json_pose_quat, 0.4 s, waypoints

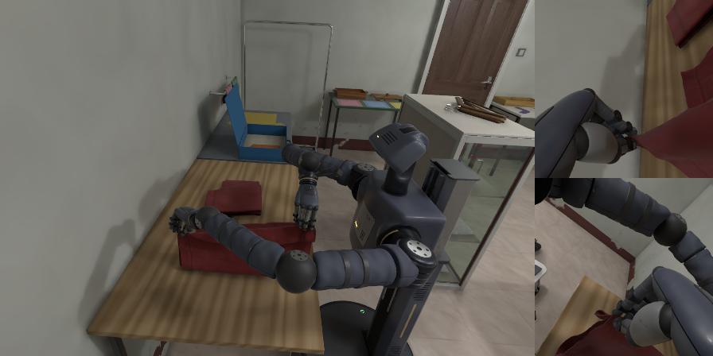R 311 36 1006, 2 25 -97, 9 96 25, 0, tips 14 38 124, 21 50 126, 2 49 126, -13 47 122, -28 49 109. L 744 3 938, 49 -6 -87, -34 90 -26, 0, tips 17 -39 125, 24 -52 126, 4 -49 125, -12 -47 122, -27 -49 109. Base. Camera 466 778 1607, -1 -87 -50, -100 -1 4
{"right": {"position": [0.311, 0.036, 1.006], "rotation": [0.006, 0.044, 0.991, 0.128], "gripper": 0.000, "thumb": [0.014, 0.038, 0.124], "index": [0.021, 0.050, 0.126], "middle": [0.002, 0.049, 0.126], "ring": [-0.013, 0.047, 0.122], "little": [-0.028, 0.049, 0.109]}, "left": {"position": [0.744, 0.003, 0.938], "rotation": [0.243, -0.203, 0.945, -0.083], "gripper": 0.000, "thumb": [0.017, -0.039, 0.125], "index": [0.024, -0.052, 0.126], "middle": [0.004, -0.049, 0.125], "ring": [-0.012, -0.047, 0.122], "little": [-0.027, -0.049, 0.109]}, "base": [0.000, 0.000, 0.000]}

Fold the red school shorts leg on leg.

{"right": {"thumb": [0.020, 0.076, 0.103], "index": [0.018, 0.027, 0.114], "middle": [0.005, 0.036, 0.119], "ring": [-0.013, 0.048, 0.122]}, "left": {"rotation": [0.243, -0.202, 0.945, -0.083], "thumb": [0.017, -0.062, 0.116], "index": [0.020, -0.037, 0.121], "middle": [0.005, -0.044, 0.122], "ring": [-0.012, -0.048, 0.122], "little": [-0.028, -0.050, 0.109]}}
